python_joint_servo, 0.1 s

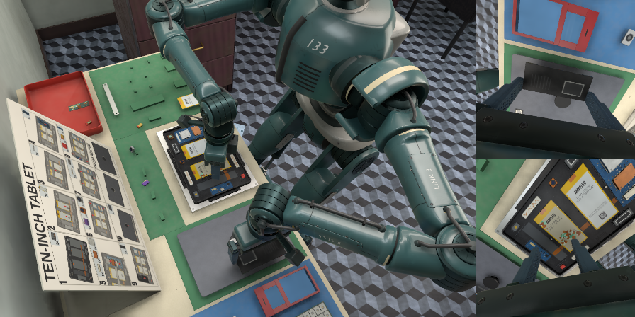R joints 87 3 -93 98 -94 87 -52, 352 76 909, 0 0 -100, -54 -84 0, 55. L joints 95 76 -101 124 88 -84 -41, 359 314 916, 0 0 -100, 100 1 0, 109. Torso joints 375. Base. Camera 557 536 1693, -28 -48 -83, -90 43 5
right.servo_j([1.520, 0.050, -1.629, 1.715, -1.633, 1.517, -0.906])
right.gripper.move(0.055)
left.servo_j([1.652, 1.322, -1.755, 2.165, 1.530, -1.467, -0.722])
left.gripper.move(0.109)
torso.move(0.375)
base.move(0.000, 0.000, 0.000)

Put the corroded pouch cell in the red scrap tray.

right.servo_j([1.524, 0.075, -1.633, 1.744, -1.631, 1.512, -1.067])
left.gripper.move(0.100)
